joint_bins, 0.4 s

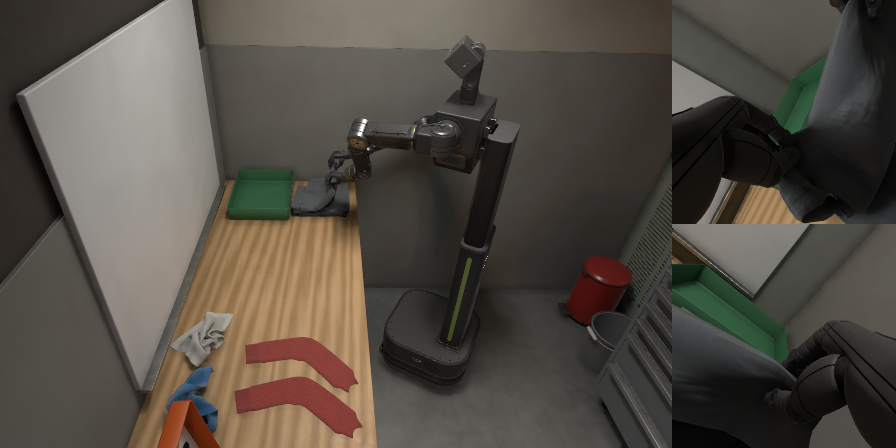R joints 45 23 -67 63 11 -15 49, 666 -76 151, 38 22 -90, 83 35 44, 4, tips 13 27 104, 19 43 106, 3 44 107, -11 38 102, -23 40 92. L joints 87 5 -147 86 18 -66 128, 583 81 151, 38 21 -90, -93 9 -36, 0, tips 19 -44 100, 20 -54 107, 5 -41 103, -11 -40 103, -23 -43 92. Torso joints 903. Base. Camera -285 1667 1254, 38 -71 -59, -88 -48 2

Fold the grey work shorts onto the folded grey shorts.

103 126 154 127 101 144 128 1 128 128 128 128 128 128 128 128 128 128 128 128 128 128 128 108 129 136 121 112 111 122 0 128 128 128 128 128 128 128 128 128 128 128 128 128 128 128 128 128 128 128
